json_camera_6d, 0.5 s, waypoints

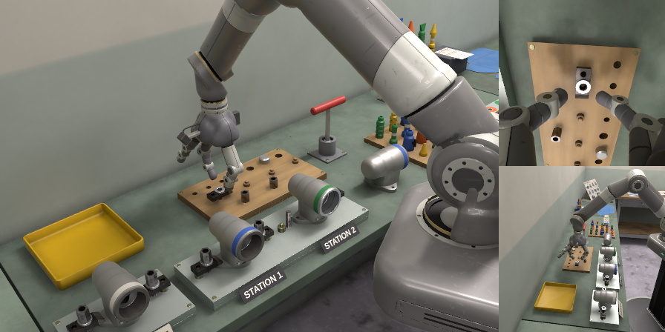R -70 25 1289, 5 86 51, -63 -37 68, 40, tips 0 -33 175, 30 124 158, 0 31 178, -30 122 159. Camera 1567, -5 -86 -50
{"arm": {"position": [-0.070, 0.025, 1.289], "rotation": [-0.773, 0.352, -0.528, -0.632, -0.367, 0.682], "gripper": 0.040, "thumb": [0.000, -0.033, 0.175], "index": [0.030, 0.124, 0.158], "middle": [0.000, 0.031, 0.178], "ring": [-0.030, 0.122, 0.159]}}

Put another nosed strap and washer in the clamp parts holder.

{"arm": {"position": [0.025, -0.016, 1.286], "rotation": [-0.774, 0.351, -0.527, -0.632, -0.364, 0.684], "gripper": 0.040, "thumb": [0.000, -0.032, 0.175], "index": [0.030, 0.125, 0.157], "middle": [0.000, 0.030, 0.178], "ring": [-0.030, 0.126, 0.155]}}
